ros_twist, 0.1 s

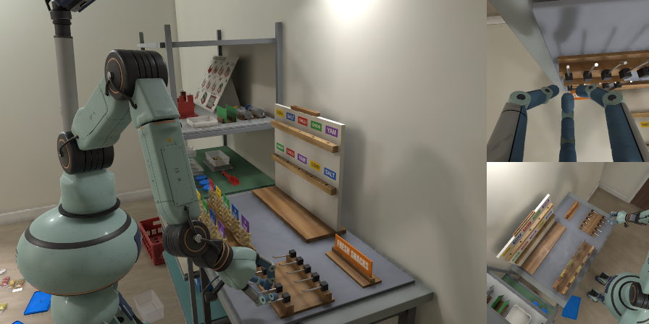R 366 -424 101, 74 3 -67, 34 84 42, 22, tips 0 -25 147, 20 11 146, 8 -5 130. Base. Camera 84 -1080 636, 31 90 -31, 94 -33 -4

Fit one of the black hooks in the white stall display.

twist: {linear: {x: 0.000, y: 0.000, z: 0.000}, angular: {x: 0.00, y: 0.00, z: 0.00}}
gripper: {position: 0.022}
thumb: {thumb_x: 0.000, thumb_y: 0.000, thumb_z: 0.000}
index: {index_x: 0.000, index_y: 0.000, index_z: 0.000}
middle: {middle_x: 0.000, middle_y: 0.000, middle_z: 0.000}
cmd_vel: {linear: {x: 0.041, y: -0.037}, angular: {z: 0.16}}
